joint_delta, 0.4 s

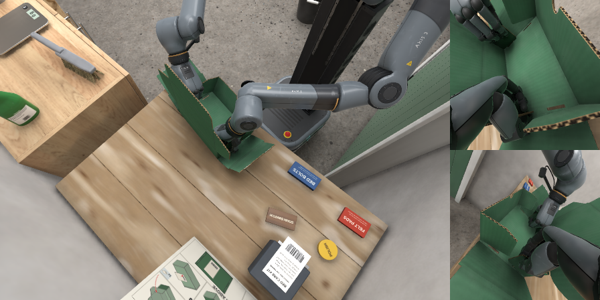R joints 37 44 -49 93 74 -52 -52, 596 -106 52, 25 -2 -97, 7 100 0, 0, tips 16 40 123, 24 54 124, 6 54 124, -13 54 121. L joints 32 24 -43 81 34 -64 -30, 613 104 4, 16 37 -91, -39 88 28, 0, tips 12 -29 110, 24 -42 102, 6 -45 64, -14 -43 56. Torso joints 709. Base. Camera 782 320 754, -20 -27 -94, -76 64 -2

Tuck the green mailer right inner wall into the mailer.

R542465503416565469400500t503522491i499489495m500495498r500496498 L500484502475475509542500t508477489i499506498m500501500r500501500 B500500500
